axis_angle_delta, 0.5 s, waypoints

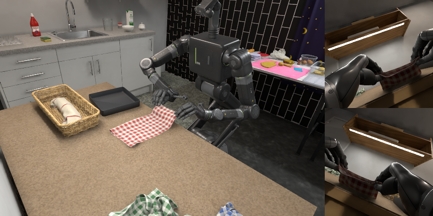R 515 93 54, 82 49 -30, 32 5 95, 0, tips 14 37 125, 21 51 126, 4 49 126, -12 47 121, -27 49 109. L 499 231 54, 90 -31 -30, -32 -2 -95, 0, tips 15 -41 125, 22 -54 126, 4 -51 127, -12 -47 122, -28 -49 109. Base. Camera 1109 893 603, -53 -69 -50, -80 59 4

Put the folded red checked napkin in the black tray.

right position: 10.6 -0.4 16.6; rotation: -0.18 0.98 -0.01 30.3; gripper: 0.0; thumb: 0.3 2.1 -0.8; index: -0.1 -1.2 -0.5; middle: 0.1 -0.6 -0.3; ring: 0.0 0.0 0.0; little: 0.0 0.0 0.0
left position: 10.6 -0.4 16.5; rotation: -0.04 1.00 0.00 30.2; gripper: 0.0; thumb: 0.2 -2.1 -0.9; index: -0.1 1.2 -0.5; middle: 0.0 0.8 -0.4; ring: 0.0 0.0 0.0; little: 0.0 0.0 0.0
base: 0.0 0.0 0.0
